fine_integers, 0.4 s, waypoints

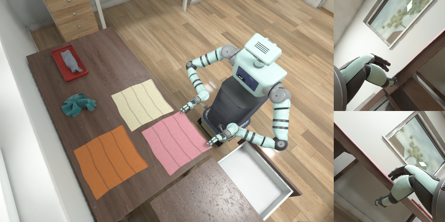R 603 -100 781, 71 0 -70, 70 0 71, 66, tips 13 0 104, 18 79 105, 3 79 105. L 619 201 807, 83 0 -56, -56 0 -83, 36, tips 13 -26 104, 18 -81 106, 3 -69 105. Base. Camera 1138 344 1965, -32 -38 -87, -82 57 5
60286,-9987,78141,17588,17493,7346,6606,1279,4,10448,1772,7867,10509,333,7873,10525,61913,20117,80724,-16326,16274,-8697,3637,1266,-2621,10429,1767,-8137,10586,350,-6899,10541,0,0,0

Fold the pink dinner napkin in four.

60322,-9978,77876,17637,17554,7295,6278,1287,13,10451,1770,7639,10536,334,7613,10618,61999,20014,80648,-16329,16278,-8693,2902,1290,-2631,10433,1756,-7488,10521,352,-6125,10543,-7,3,0
